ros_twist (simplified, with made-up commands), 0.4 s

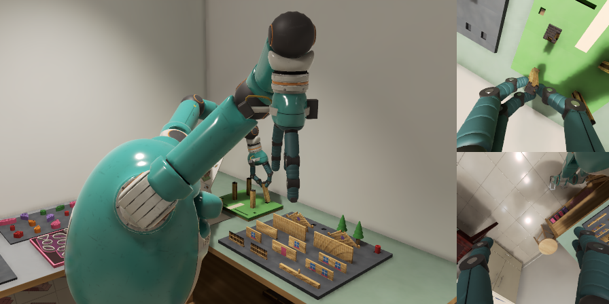R 307 -437 525, 0 0 -100, 0 100 0, 126, tips 0 -75 146, 12 74 147, -12 74 147. L 369 676 101, 26 -7 -96, -86 44 -27, 2, tips 0 12 145, 12 -14 147, -12 -2 144. Base. Camera 200 -1184 789, 1 96 -28, 100 -1 0

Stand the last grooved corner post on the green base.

right_twist: {linear: {x: 0.000, y: 0.000, z: 0.000}, angular: {x: 0.00, y: 0.00, z: 0.00}}
right_gripper: {position: 0.126}
right_thumb: {thumb_x: 0.000, thumb_y: 0.000, thumb_z: 0.000}
right_index: {index_x: 0.000, index_y: 0.000, index_z: 0.000}
right_middle: {middle_x: 0.000, middle_y: 0.000, middle_z: 0.000}
left_twist: {linear: {x: -0.009, y: 0.000, z: -0.009}, angular: {x: -0.01, y: 0.01, z: 0.00}}
left_gripper: {position: 0.000}
left_thumb: {thumb_x: 0.000, thumb_y: 0.000, thumb_z: 0.000}
left_index: {index_x: 0.000, index_y: 0.000, index_z: 0.000}
left_middle: {middle_x: 0.000, middle_y: 0.000, middle_z: 0.000}
cmd_vel: {linear: {x: 0.000, y: 0.000}, angular: {z: 0.000}}
